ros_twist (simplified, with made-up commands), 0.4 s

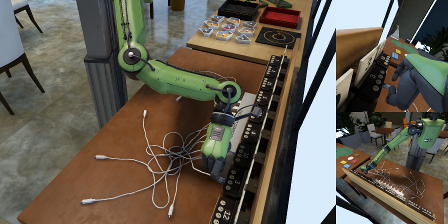R 376 -678 939, 7 -28 -96, -42 -88 23, 6, tips 16 32 105, 18 61 108, 6 45 63, -10 43 56. Base. Camera 265 -1117 1536, -5 76 -65, 100 7 1

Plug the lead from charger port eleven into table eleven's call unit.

twist: {linear: {x: -0.115, y: -0.009, z: 0.029}, angular: {x: -0.13, y: 0.09, z: -0.58}}
gripper: {position: 0.007}
thumb: {thumb_x: 0.000, thumb_y: 0.000, thumb_z: 0.000}
index: {index_x: 0.000, index_y: 0.000, index_z: 0.000}
middle: {middle_x: 0.000, middle_y: -0.001, middle_z: 0.020}
ring: {ring_x: 0.000, ring_y: -0.004, ring_z: 0.017}
cmd_vel: {linear: {x: -0.001, y: 0.000}, angular: {z: -0.004}}
